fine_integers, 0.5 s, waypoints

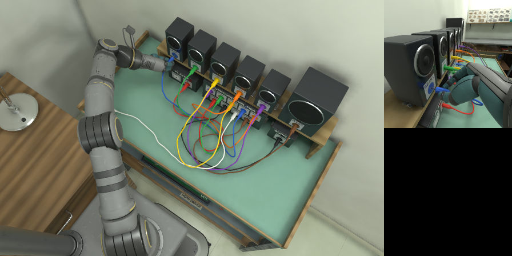R 572 250 175, 72 -7 -69, -5 -100 5, 2, tips 13 28 105, 13 49 105, 6 38 55. Base. Camera 111 -148 1062, 32 21 -92, 56 -83 0
57198,24989,17518,28282,-451,12091,244,1300,2823,10451,1326,4902,10537,554,3752,5465,0,0,0

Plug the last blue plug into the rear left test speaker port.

57433,25027,17487,28283,-447,12106,0,1456,3735,10145,1473,4061,10237,552,3756,5433,8,1,0
